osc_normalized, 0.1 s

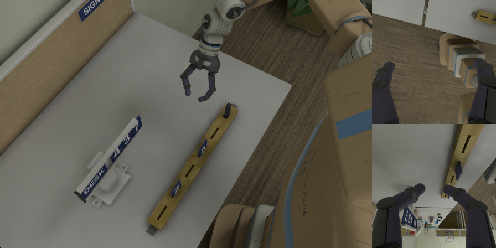R 407 -322 180, 12 50 -86, -97 26 1, 28, tips 0 -22 146, 0 22 146. L 342 325 467, 0 0 -100, 0 -100 0, 126, tips 0 75 146, 0 -74 147. Base. Camera 249 274 1127, 14 -45 -88, -96 -28 -1

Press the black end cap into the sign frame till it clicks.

[-0.122, -0.067, -0.056, -0.007, -0.002, -0.010, 0.55, 0.000, 0.000, 0.000, 0.000, 0.000, 0.000, 0.000, -0.003, 0.000, 0.000, 0.000, 0.000, -1.00, 0.000, 0.000, 0.000, 0.000, 0.000, 0.000, 0.000, 0.000, 0.000]
